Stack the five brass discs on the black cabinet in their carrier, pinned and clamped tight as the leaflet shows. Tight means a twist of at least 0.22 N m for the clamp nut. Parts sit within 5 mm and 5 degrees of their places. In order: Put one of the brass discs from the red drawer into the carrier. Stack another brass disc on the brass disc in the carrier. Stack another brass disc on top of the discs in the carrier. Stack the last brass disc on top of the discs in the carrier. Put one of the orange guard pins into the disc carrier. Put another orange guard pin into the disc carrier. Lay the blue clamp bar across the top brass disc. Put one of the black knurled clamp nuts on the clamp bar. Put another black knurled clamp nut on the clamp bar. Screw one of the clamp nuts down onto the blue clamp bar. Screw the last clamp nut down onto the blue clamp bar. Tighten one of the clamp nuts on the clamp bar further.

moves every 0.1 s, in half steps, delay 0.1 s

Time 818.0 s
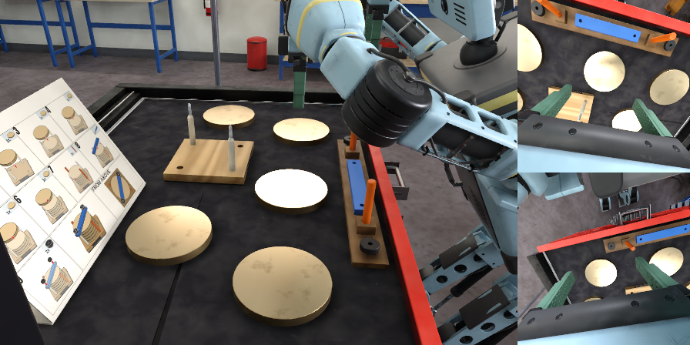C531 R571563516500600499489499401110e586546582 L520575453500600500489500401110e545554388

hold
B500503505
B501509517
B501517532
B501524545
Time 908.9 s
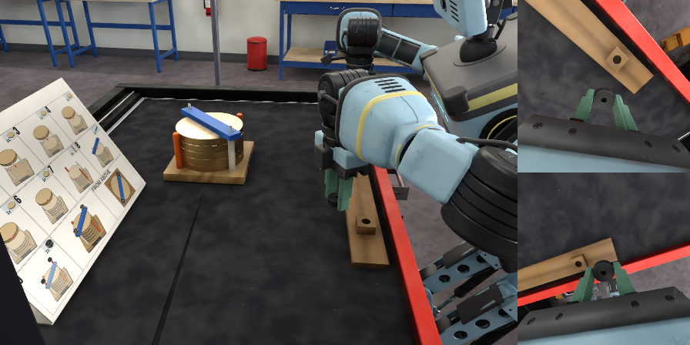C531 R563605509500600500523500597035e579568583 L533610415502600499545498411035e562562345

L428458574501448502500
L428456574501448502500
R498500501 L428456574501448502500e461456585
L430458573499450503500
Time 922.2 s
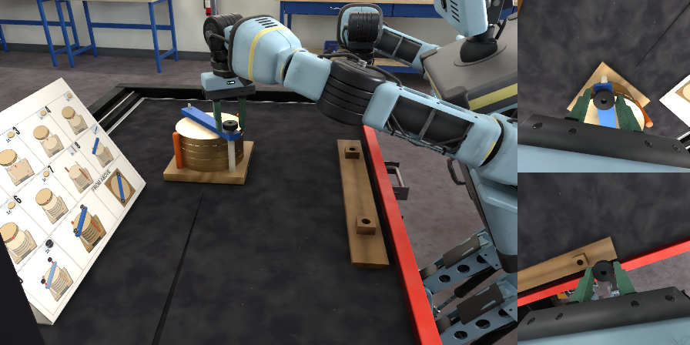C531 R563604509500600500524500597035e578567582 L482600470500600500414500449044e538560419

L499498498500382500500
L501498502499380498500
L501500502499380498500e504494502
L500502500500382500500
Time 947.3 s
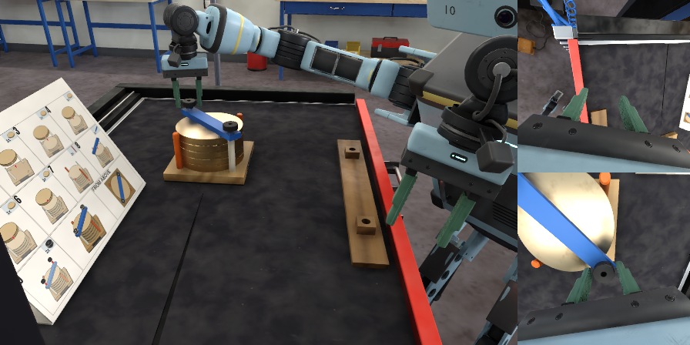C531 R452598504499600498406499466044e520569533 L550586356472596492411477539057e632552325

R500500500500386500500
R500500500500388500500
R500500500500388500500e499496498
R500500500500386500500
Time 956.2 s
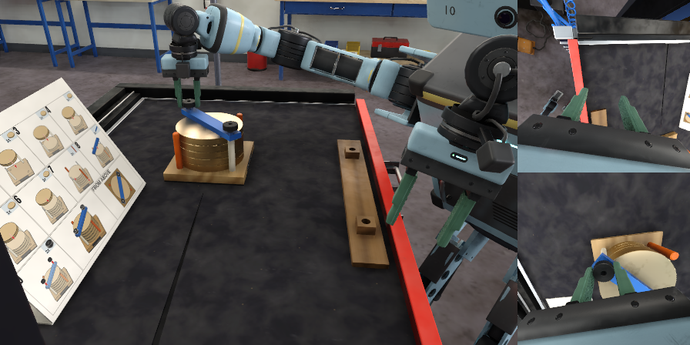C531 R452598504499600498598501478035e520569533 L550586356472596492411477539057e632553325

R500500500499612498500
R500500500499614498500e503496501
R502500499499614498500
R502500499499612498500
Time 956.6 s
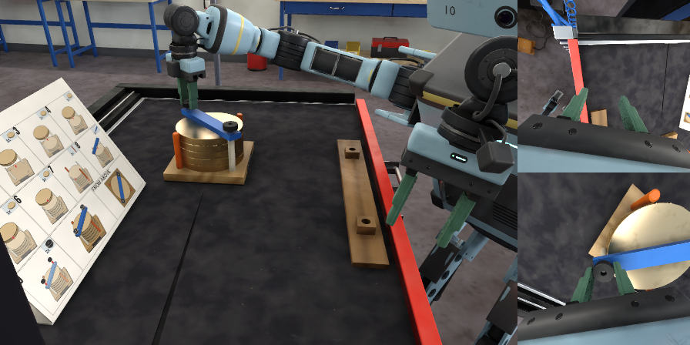C531 R452598504499600498548499412035e520569533 L550586356472596492411477539057e632553325

R502500499499614498500
R502500499499614498500e503498501
R502500499499612498500
R502500499499614498500
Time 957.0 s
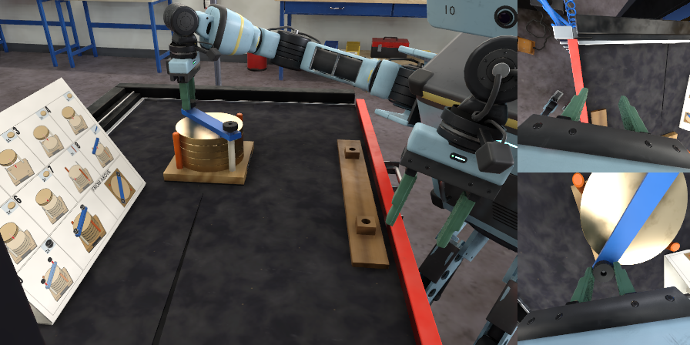C531 R452598504499600498475498403035e520569533 L550586356472596492411477539057e632553325

R502500499500614500500
R502500499500614500500e501498502
R501500497500614500500
R501500497500614500500
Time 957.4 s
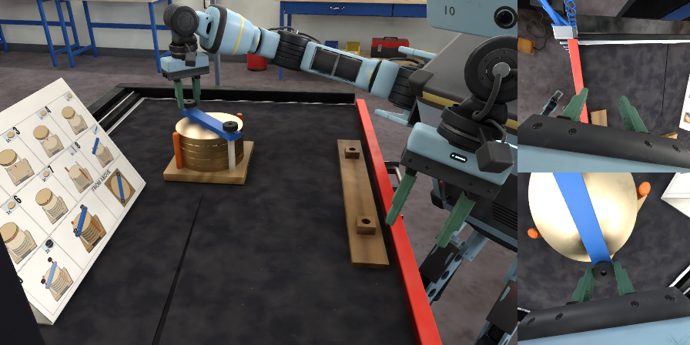C531 R452599504499600498406499465035e520569533 L550586356472596492411477539057e632553325

R501500497500612500500
R501500497500612500500e500496500
R501500497500612500500
R499500498500570500510
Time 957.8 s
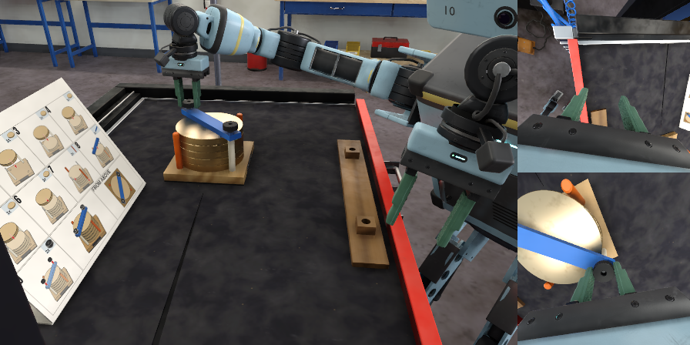C531 R452599504499600498412500548035e520569533 L550586356472596492411477539057e632553325

R499500498500482500509
R499500498500414500500
R500502500500388500500e501496502
R501500502500386500500
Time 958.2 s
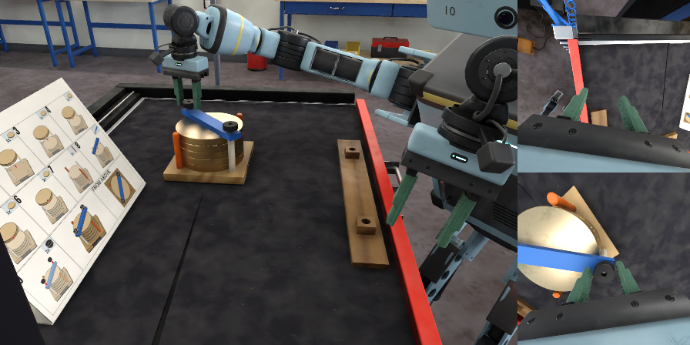C531 R452599504499600498404500527044e520569533 L550586355472596492411477539057e632553325

R501498502498386501500
R500502500500386500500
R500500500500388500500
R499500498500386500500e502494499
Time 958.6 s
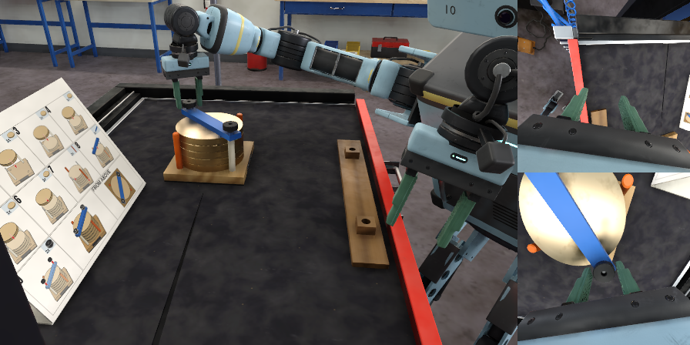C531 R452599504499600498411498454044e520570533 L550586356472596492411477539057e632553325

R500500500500388500500
R500498500500386500500
R500500500500386500500
R500502500500386500500
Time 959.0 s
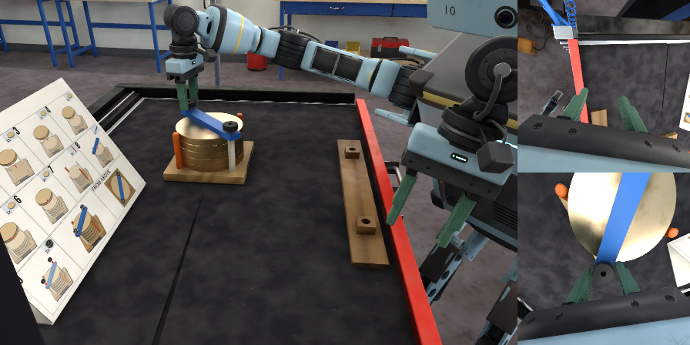C531 R452598504499600498476498403044e520569533 L550586356472596492411477539057e632553325

R500500500500388500500e503496501
R500500500500386500500
R500498500500386500500
R500500500500388500500
